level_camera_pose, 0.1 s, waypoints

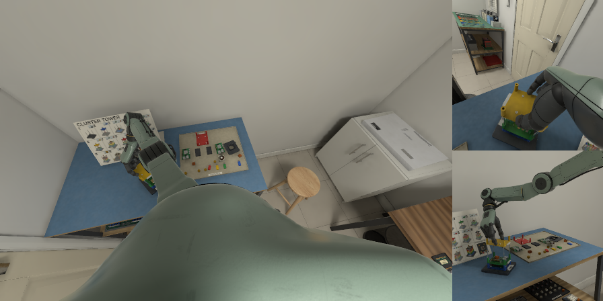R -451 744 348, 28 92 -26, -68 0 -74, 40, tips 20 16 149, 20 96 150, 8 54 76, -14 51 68. Base. Camera 912, 0 85 53, 100 0 0
R387686337528592474432500426040t500500500i500500500m500500500r500500500 B500500500

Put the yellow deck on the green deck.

R388690337527593475432500427025t500515498i501484498m500499501
